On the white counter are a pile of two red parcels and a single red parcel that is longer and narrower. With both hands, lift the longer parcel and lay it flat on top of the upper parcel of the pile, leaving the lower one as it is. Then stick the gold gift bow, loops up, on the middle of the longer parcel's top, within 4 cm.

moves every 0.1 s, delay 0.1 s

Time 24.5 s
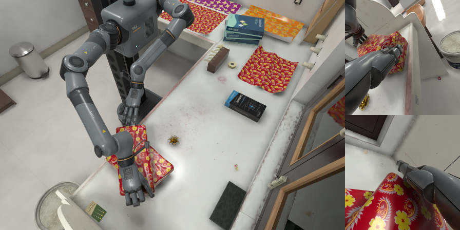C557 R464707295513597479518477404000t566595580i526569600m506585611r484579606e400636393 L446710394500600492519508598030t558397574i533357596m506344597r478352592e510634486

R500464495499500500500i500501502 L497496528m500501502r500503503
R501455502i501513507 L500495534m500508512r501505506
R502455508500501499500i501515507 L504493537m500509514r500503505
R508466522502501498500i501513506 L512491537m500506508r500503505
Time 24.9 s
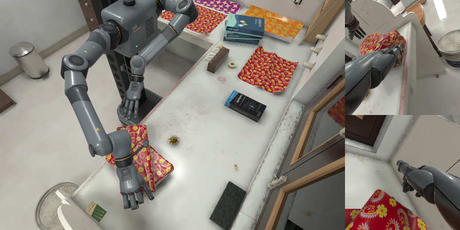C557 R465694292513597478519476405000t566595580i526565599m506585611r484579606e400634393 L446708405499600492517508598031t558397574i533357596m506340592r478353592e515630489

R514482537504502498500i501509503 L519490535m500503504e527487524
R516494544505503497500 L524488532500500501500e527486528
R517499546506503497500 L527486529499500501500e529489532
R517501547507503496500 L529485528498500501500e528490535
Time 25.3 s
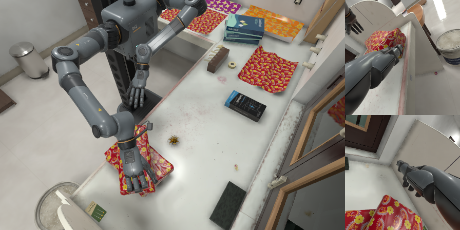C557 R470684305516597482515480403000t566595580i527580605m506585611r484579606e392628397 L453703420498600492517509598028t558397574i533357596m506347601r478356597e527626500

R518502548507504496500i500501500 L530486528497500501500e527491539
R517504547507504496500 L530487528497500501500
R517506547507503496500 L530486528497500500500
R516511546507503496500 L530486528497501501500
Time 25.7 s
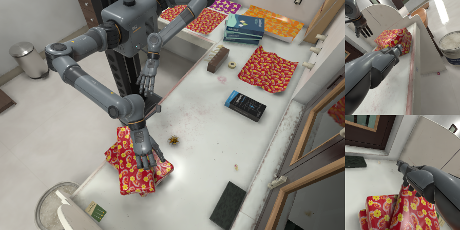C557 R477684326521597490508488401000t566595580i527581605m506585611r484579606e388626400 L466697432497599487517514598028t558397574i533357596m506347601r478356597e539623516

R516515544507504497500 L529486527497501501500
R513517536506503497500 L524489523498500501500e510493542
R510517527505502498500 L518492516498500500500e495472529
R508517521504501498500 L515493512498500500500e479448520
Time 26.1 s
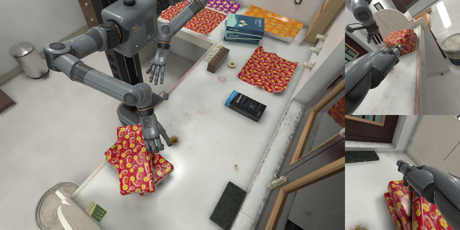C557 R484690345526596497503496400000t566595580i527581605m506585611r484579606e387626400 L478691443495598482517519597028t558397574i533357596m506347601r478356597e547622536

R507518520503501498500 L514493513e471443520
R508523522503501498500 L517491517499500501500e472453525
R509528524502501499500 L521490520498500501500e478468530
R509530522501501500500 L522490520e484480530
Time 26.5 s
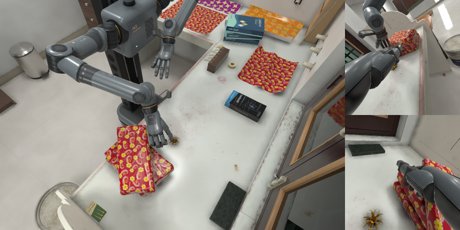C557 R487699354529596501501501400000t566595580i527581605m506585611r484579606e389627399 L484688449495597478517522596028t558397574i533357596m506347601r478356597e537601546

R508529518 L519492517500500501500e489489528
R506527513 L516493514e491494525
R504524509e512502496 L514494512500500500500e493497523
R502520508 L511494510e495499519
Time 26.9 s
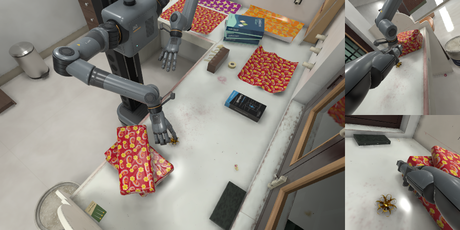C557 R491711362529596502500502400000t566595580i527581605m506585611r484579606e395629396 L493684457494597476517524595028t558397574i533357596m506347601r478356597e532596559

R502514506 L509495508
R501508503 L505498505
L502499501
hold
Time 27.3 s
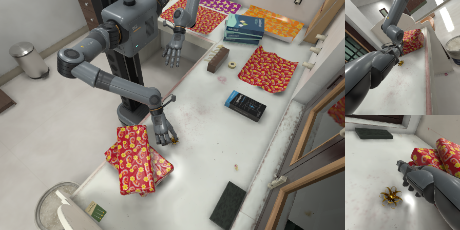C557 R491718365529596502500502400000t566595580i527581605m506585611r484579606e398630395 L497682460494597476517525595028t558397574i533357596m506347601r478356597e531596566

R500500500
hold
Rt509489506i500503507m500495499r500499500
Rt512461525i501511516m500481495r501491496
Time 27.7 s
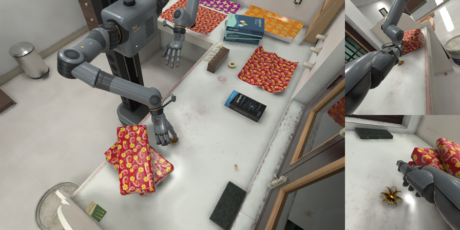C557 R491718365529596502499502400000t566595580i527581605m506585611r484579606e398630395 L497682460494597476517524596028t558397574i533357596m506347601r478356597e531596566

Rt493430540i501519518m500466480r502473485
Rt454411537i501517511m500467470r502467472
Rt445432521i501508504r502474469
Rt455457503i500504500
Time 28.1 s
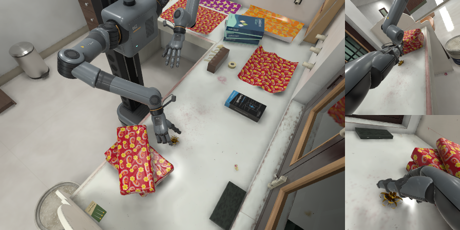C557 R491718365529596502500502400030t564531619i529601624m506553592r486554591e398630395 L497682460494597476517524596028t558397574i533357596m506347601r478356597e531596566

Rt479480496m500498493
Rt490491497i500502499m500498495r500498495
Rr500499496
Rr500499497
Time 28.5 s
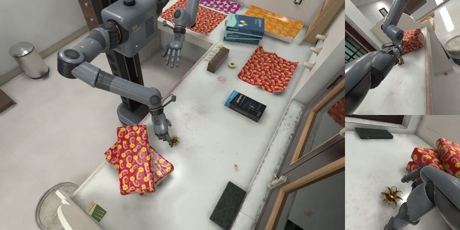C557 R492718365529596502500502400070t519489622i529605624m506545577r487541570e398630395 L497682460494597476517524596028t558397574i533357596m506347601r478356597e531596566

hold
hold
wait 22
R506505493500500499500t500511502i499490502
R512510488501500499500
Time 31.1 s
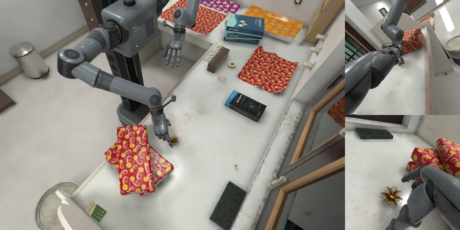C557 R492718365529596502500502400071t517488622i529605623m506544575r487540567e398630395 L497682460494597476517524596028t558397574i533357596m506347601r478356597e531596566

R511513489
R506513493500501499500t500505501i500496501m500500499
R502508497t500516501i499485501m500500497r500500498
Rt500501500i500499500m500500499r500500501
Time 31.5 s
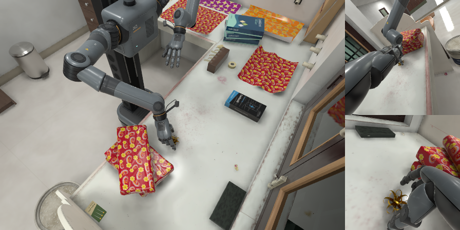C557 R496723361530595503499503400055t517498624i528595625m506544575r487540567e404632393 L497682460494597476517524596028t558397574i533357596m506347601r478356597e531596566

Rt500510500i499491500m500500499r500500499
Rt500492499i501507499m500500502r500500501
R500501500
R500502500
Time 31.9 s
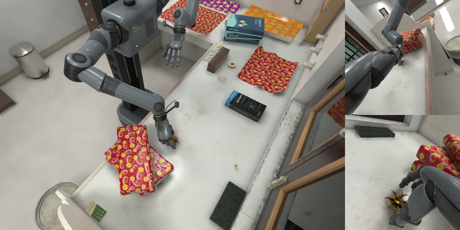C557 R496723361531595502499503400043t517506624i527587626m506544574r487540566e404633393 L497682460494597476517524596028t558397574i533357596m506347601r478356597e531596566

R500504500
R500504500
R500504500
R500504501
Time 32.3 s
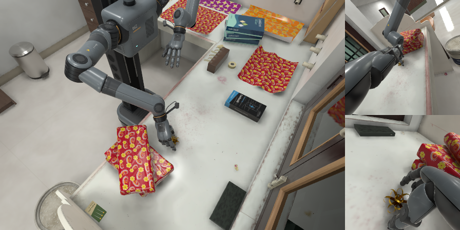C557 R496725360531595502499503400053t517499624i528594625m506544575r487540567e405633393 L497682460494597476517524596028t558397574i533357596m506347601r478356597e531596566

R500505501
R500500500
hold
hold
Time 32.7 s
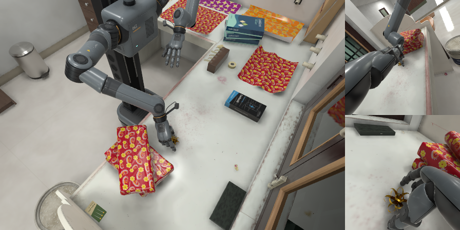C557 R496726360531595503499503400054t517499624i528594625m506544575r487540567e405633392 L497682460494597476517524595028t558397574i533357596m506347601r478356597e531596566

hold
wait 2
R500499501t500501500
Rt500506500i499495500
R500499500t500512500i499490500
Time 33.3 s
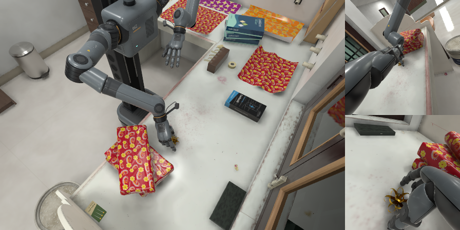C557 R496726361531595502499503400054t517499624i528594625m506544575r487540567e405633392 L497682460494597476517524596028t558397574i533357596m506347601r478356597e531596566

Rt500511500i499490500
Rt500501500i500501500
Rt500502500i500499500m500500498r500500499
Rt500502500i500499500m500500497r500500498
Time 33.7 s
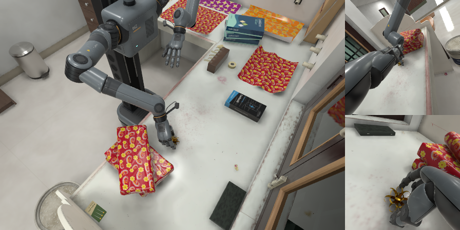C557 R496725361531595502499503400039t517509624i527585625m506544575r487540567e405633393 L497682460494597476517524596028t558397574i533357596m506347601r478356597e531596566

Rr500500497
Rm500500498
hold
Rm500500499
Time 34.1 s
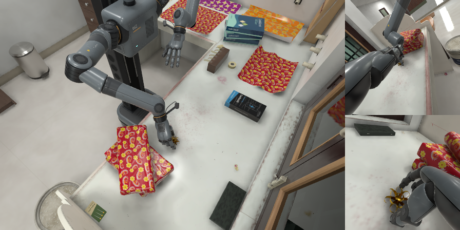C557 R496725361531595502499503400038t517510624i527584625m506544571r487540564e405633393 L497682460494597476517524596028t558397574i533357596m506347601r478356597e531596566

hold
hold
hold
R500499500
hold
hold
R500500500i500499500
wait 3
R500499500
Rt500501500
hold
hold
R500489500
R499478500
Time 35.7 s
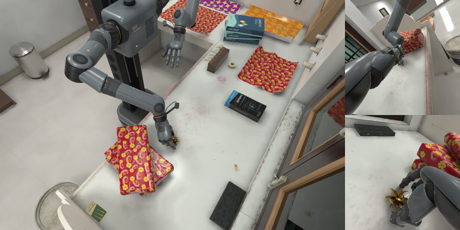C557 R496725360531595502499503400038t517510624i527584625m506544571r487540564e405633393 L497682460494597476517524596028t558397574i533357596m506347601r478356597e531596566

R497465498i500498500
R494458497
R492452495
R490451493t500502500
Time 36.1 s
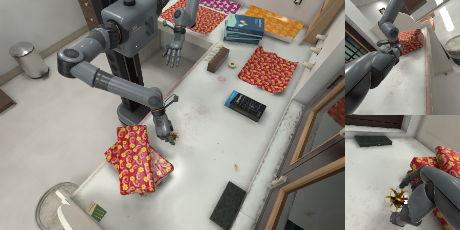C557 R494709359531595502499503400038t517510624i527584625m506544571r487540564e398629395 L497682460494597476517524596028t558397574i533357596m506347601r478356597e531596566

R487454491501501500500
R482457487
R475463481500501500500
R468472477500501501500
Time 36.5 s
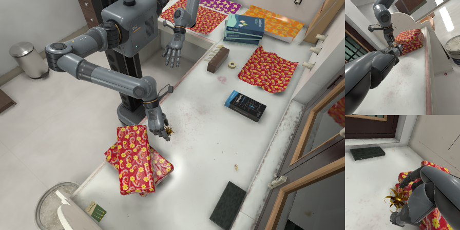C557 R487689354531595502498503400037t517510624i527584625m506544571r487540564e388626399 L497682460494597476517524596028t558397574i533357596m506347601r478356597e531596566

R463481473
R460490470500502500500
R460496470
R460499470
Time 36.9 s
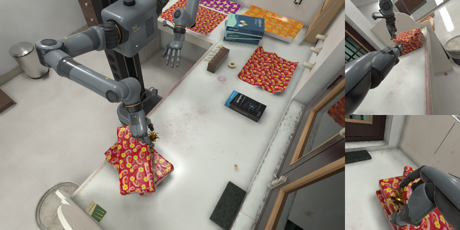C557 R471682342531595501495503400037t517510624i527584625m506544571r487540564e378626405 L497682460494597476517524596028t558397574i533357596m506347601r478356597e531596566

R461501471
R465504475500501500500
R474511481
R483518488
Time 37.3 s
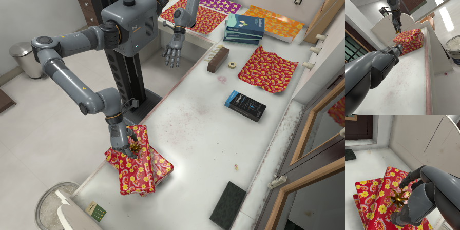C557 R456683331531595501495503400037t517510624i527584625m506544571r487540564e372626409 L497682460494597476517524596028t558397574i533357596m506347601r478356597e531596566

R492519494
R498516498
R500508500
hold
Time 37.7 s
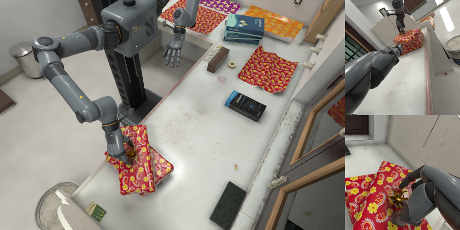C557 R453690328531595502495503400037t517510624i527584625m506544571r487540564e372627409 L497682460494597476517524596028t558397574i533357596m506347601r478356597e531596566

R500500501
hold
hold
R501502500
R500504500
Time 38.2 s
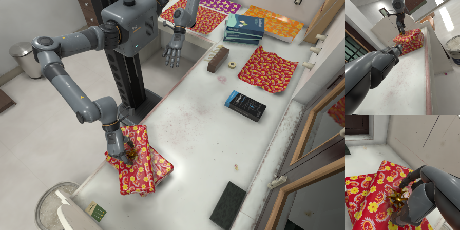C557 R453691328531595501495503400037t517510624i527584625m506544571r487540564e372627409 L497682460494597476517524596028t558397574i533357596m506347601r478356597e531596566

R500504500
R500504500
R500500500
hold
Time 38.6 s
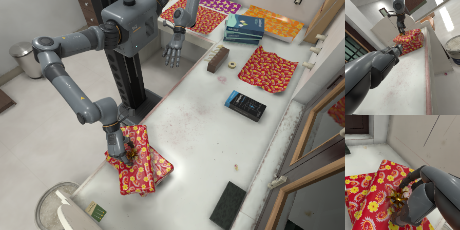C557 R453692328531595501495503400037t517510624i527584625m506544571r487540564e372627409 L497682460494597476517524595028t558397574i533357596m506347601r478356597e531596566

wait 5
Rt500501500i500499500
Rt500499500i500501500
hold
hold
R500499500t500499500i500501500
R500498500t500497500i500502500
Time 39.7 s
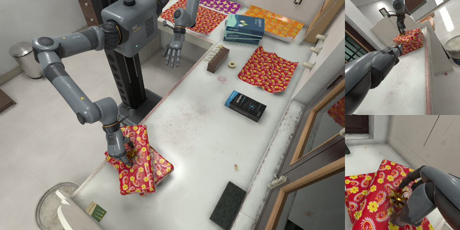C557 R453692328531595501495503400038t517510624i527585625m506544571r487540564e372627409 L497682460494597476517524596028t558397574i533357596m506347601r478356597e531596566

Rt500492500i501506500m500500501r500500501
Rm500500502r500500502
Rm500500503
Rr500500502
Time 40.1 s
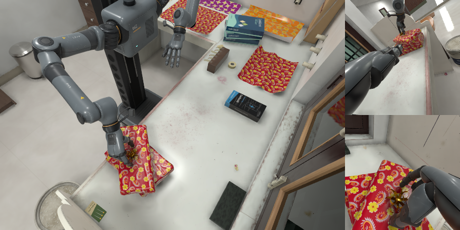C557 R453691328531595501495503400047t517504624i527590625m506544572r487540564e372627409 L497682460494597476517524596028t558397574i533357596m506347601r478356597e531596566

Rt500499500
Rm500500501
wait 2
R500490501
R500481502
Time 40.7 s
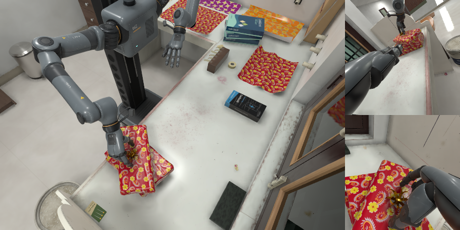C557 R453691328531595501495503400050t517501624i528591625m506544575r487540566e372627409 L497682460494597476517524596028t558397574i533357596m506347601r478356597e531596566

R499478507501500500500
R498482514503500501500
R498490519504500501500
R498498521504500500500
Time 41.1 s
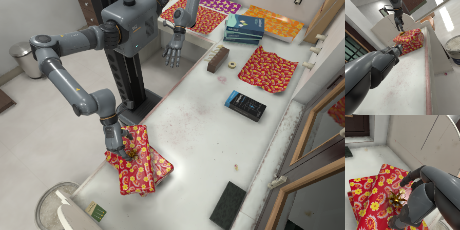C557 R452683332530595504494506400050t517501624i528591625m506544575r487540566e370626411 L497682460494597476517524596028t558397574i533357596m506347601r478356597e531596566

R498504518503500500500
R499506513503500500500
R500505507
hold
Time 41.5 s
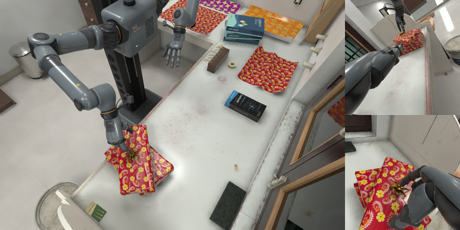C557 R451684339530595508494510401050t517501624i528591625m506544575r487540566e367626414 L497682460494597476517524596028t558397574i533357596m506347601r478356597e531596566

hold
hold
R500501500
R500502500
R500504500
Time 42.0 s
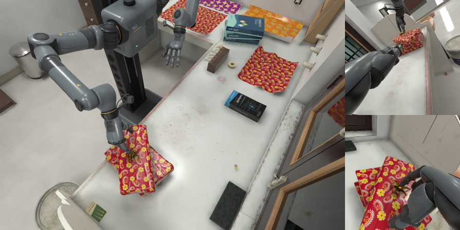C557 R452685340530595508494510401050t517501624i528591625m506544575r487540566e367626414 L497682460494597476517524596028t558397574i533357596m506347601r478356597e531596566

R500505500
R500505501
R500500500
hold
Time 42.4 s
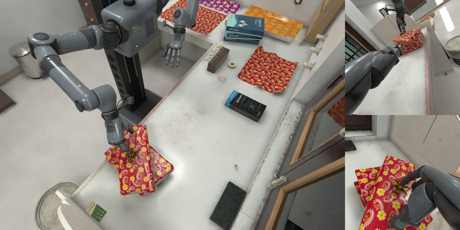C557 R452686340530595507494510401050t517501624i528591625m506544575r487540566e367626414 L497682460494597476517525595028t558397574i533357596m506347601r478356597e531596566

hold
hold
R500500501
Ri500501499
hold
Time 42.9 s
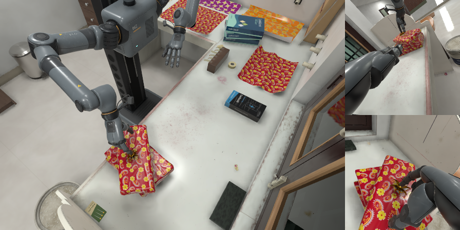C557 R452686340530595508494510401050t517501624i528591625m506544575r487540566e367626414 L497682460494597476517524596028t558397574i533357596m506347601r478356597e531596566

R500503500
R500504500
R500503501500500501500i500500501
R500503500
hold
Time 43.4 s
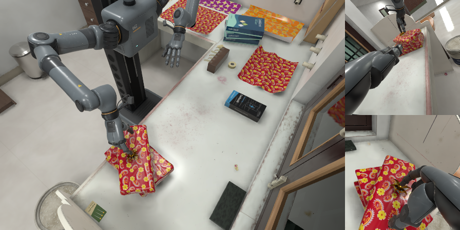C557 R452686340530595507494509401050t517501624i528592624m506544575r487540566e367626414 L497682460494597476517525595028t558397574i533357596m506347601r478356597e531596566

hold
hold
R499493500
R499482501t500497500i500503500
R500469504
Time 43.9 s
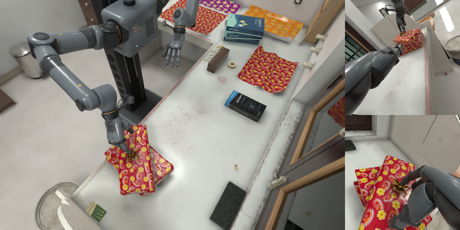C557 R451685340529595507494509401050t517501624i528592625m506544575r487540566e367626414 L497682460494597476517524596028t558397574i533357596m506347601r478356597e531596566

R500464511t500496500i500503500
R500467525t500494500i500505500
R500474536t500496500i500503500
R499481539t501493499i501507499
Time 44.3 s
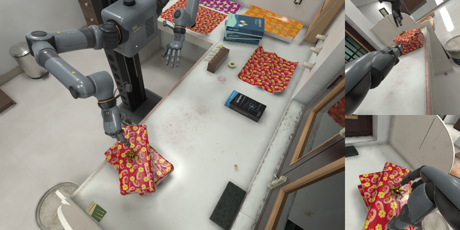C557 R451671345530595508494510401057t516496624i528596625m506544575r487540566e364625418 L497682460494597476517524596028t558397574i533357596m506347601r478356597e531596566

R499486539t500497499i500504499e486504516
R500489535t501494498i501507498
R500490530t500496499
R500492524
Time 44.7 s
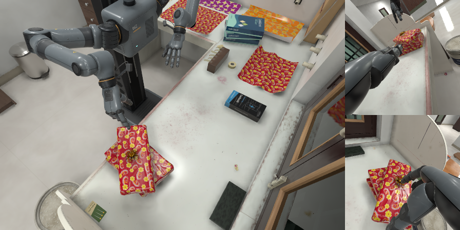C557 R451664361530595507494509401066t517491623i529602624m506544575r487540566e359626425 L497682460494597476517524596028t558397574i533357596m506347601r478356597e531596566

R500495518i500501500
R500497509
R500499503
hold
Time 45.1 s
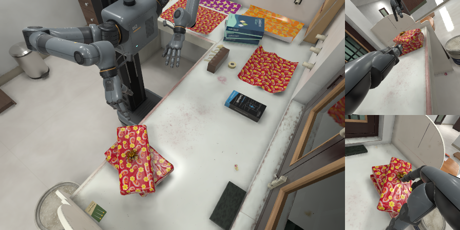C557 R451662369529595507494509401072t517487622i529606623m506544575r487540566e357626428 L497682460494597476517524596028t558397574i533357596m506347601r478356597e531596566

hold
hold
hold
hold
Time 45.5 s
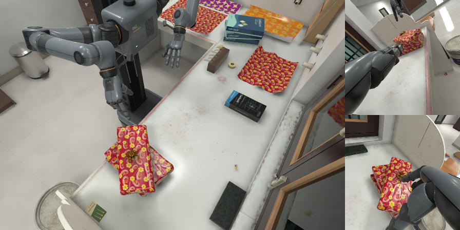C557 R451662369529595508494510401071t517487622i529606624m506544575r487540566e357626428 L497682460494597476517524596028t558397574i533357596m506347601r478356597e531596566

hold
hold
hold
hold
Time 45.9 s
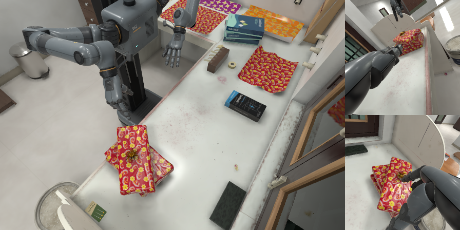C557 R451662369529595508494510401071t517487622i529606624m506544575r487540566e357626428 L497682460494597476517524596028t558397574i533357596m506347601r478356597e531596566

done
